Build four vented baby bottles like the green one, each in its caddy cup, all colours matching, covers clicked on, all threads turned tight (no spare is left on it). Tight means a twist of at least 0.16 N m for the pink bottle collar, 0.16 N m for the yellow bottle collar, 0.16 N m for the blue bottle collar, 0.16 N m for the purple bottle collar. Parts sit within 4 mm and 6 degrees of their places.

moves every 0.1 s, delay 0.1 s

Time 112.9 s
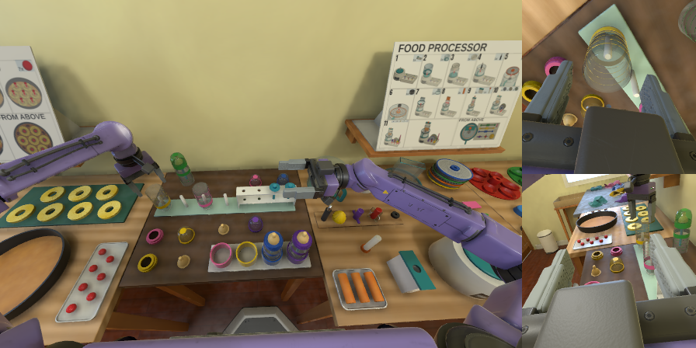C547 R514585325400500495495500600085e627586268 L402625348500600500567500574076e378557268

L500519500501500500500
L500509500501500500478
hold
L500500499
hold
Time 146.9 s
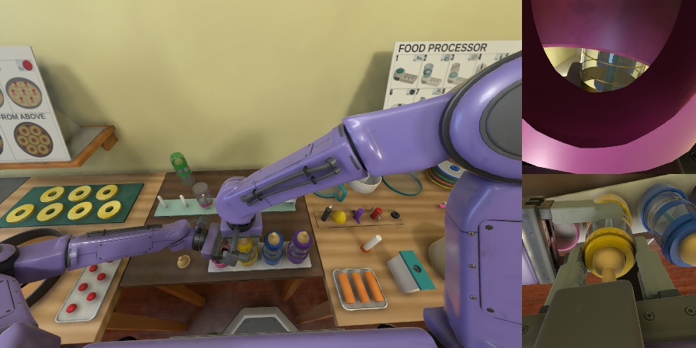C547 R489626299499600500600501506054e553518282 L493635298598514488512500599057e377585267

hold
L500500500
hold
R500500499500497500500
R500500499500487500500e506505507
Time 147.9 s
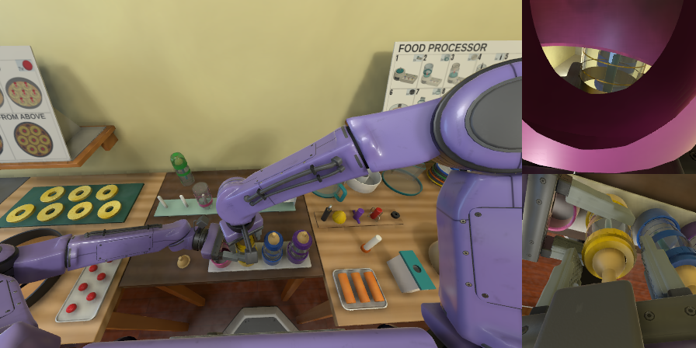C547 R489626299500600500582500557066e557522288 L493635298598514488512500599057e377585267

R500500500500434500500e519528523
R500499500500434500500
R500499500500434500500e517531521
R500499501500435500500
R500500500500434500500e512530517
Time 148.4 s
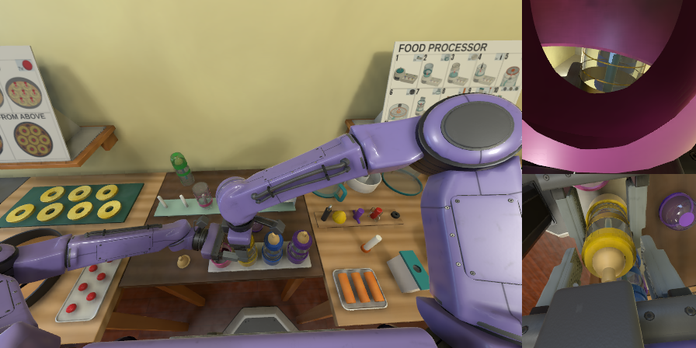C547 R489626299500600500497500600066e565534298 L493635298598514488512500599057e377585267

R500500500500434500500
R500500499500434500500e510530513
R500500500501435500500
R500500500501434500500e508532511
R500500500501434500500
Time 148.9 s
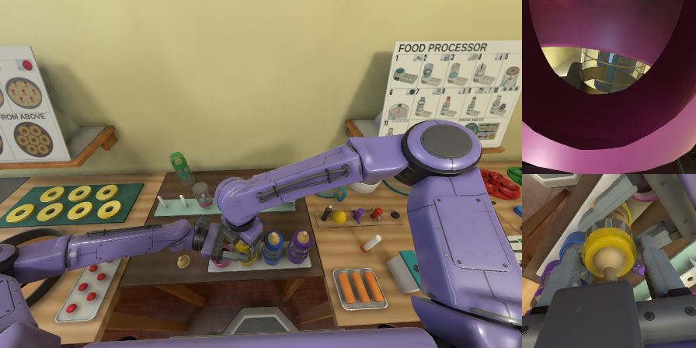C547 R489626299500600500415500553066e570547304 L493635298598514488512500599057e377585267

R500500499500434499500e506531509
R500500500500434499500
R500500500500435500500e504530506
R500500500500437500500
R500500500500447500500
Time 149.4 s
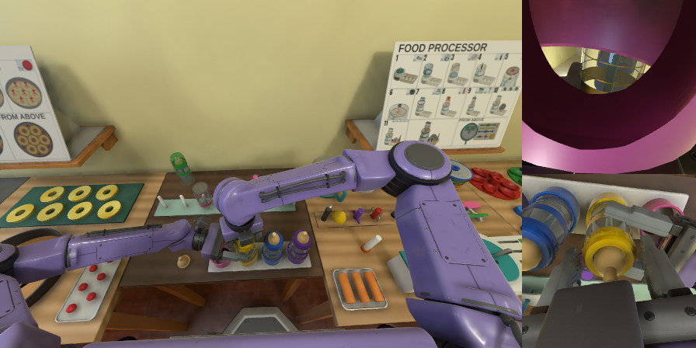C547 R489626299500600500409500458066e572559308 L493635298598514488512500599057e377585267

R500500500500459500481e500516502
R500500500500476500500
hold
R501500500500497500500
R501500500500502500500
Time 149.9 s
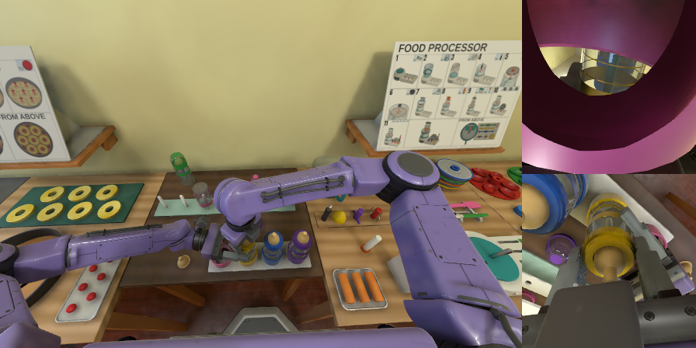C547 R489626299500600500438500421055e573566309 L493635298598514488512500599057e377585267

R500500499500514500490
R500501500500530500500e499490499
R500501500500548500500
R500501500500560500500e496476496
R500501499500567500500
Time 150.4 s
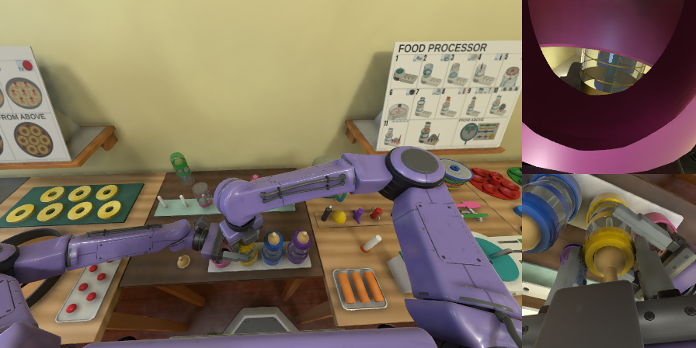C547 R489626299500600500414500450054e573563308 L493635298598514488512500599057e377585267

R500501499500570500500e495472494
R500501499500571500500
R500501500500571500500e494472492
R500501500500570501500
R500501500500570501500e492470488
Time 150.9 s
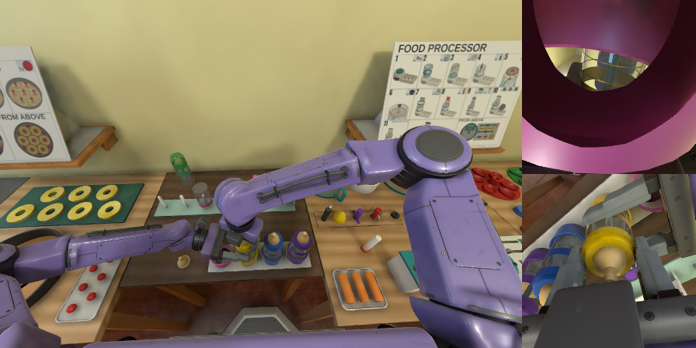C547 R489626299500600500419500558054e570548305 L493636298598514488512500599057e377585267

R500501500500570501500e490470487
R500501500500570500500
R499501500500570500500e486470484
R499501500500571500500
R500501500501571500500e484472480
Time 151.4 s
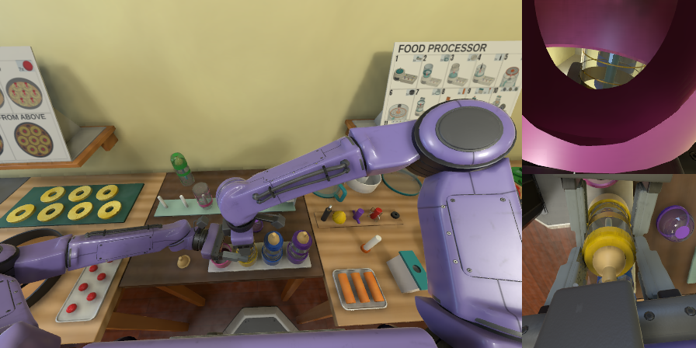C547 R490626299500600500500500600054e566536300 L492636298598514488512500599057e377585267

R500501500501571500500
R500501500501570500500
R500501500500570500500e478473475
R500501500500570500500
R500501500500570500500e476478473
